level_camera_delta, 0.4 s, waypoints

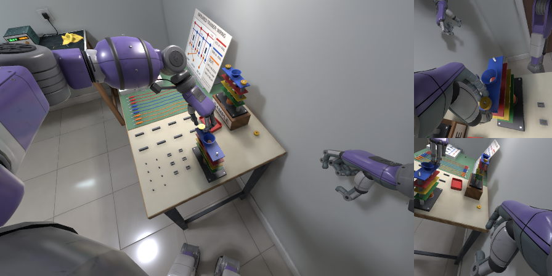R 321 403 154, -17 98 -2, -16 -1 99, 30, tips 16 16 107, 16 78 108, 6 44 74, -10 40 66. L -21 435 364, -1 100 1, -85 -2 52, 25, tips 14 -26 124, 23 -67 125, 7 -66 125, -10 -43 56. Base. Camera 606, 0 82 58, 100 0 0

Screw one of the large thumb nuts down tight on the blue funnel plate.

R500501500500500500501t499500500i500500500m500500499r500500500 L500501499501416498499t500501500i500500500m500501500r500500500 B500500500
